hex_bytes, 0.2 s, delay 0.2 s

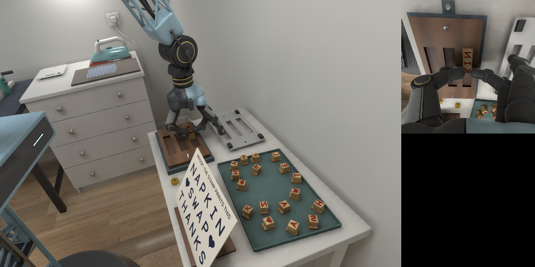R -85 460 677, -1 100 2, 96 0 30, 10, tips 0 -19 158, 30 95 176, 0 15 161, -30 94 176. Base. Camera 502, -7 57 82, 99 12 0

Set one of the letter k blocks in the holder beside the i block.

800800800800800800DEE8007D17FF800800800800833800800800800800800800
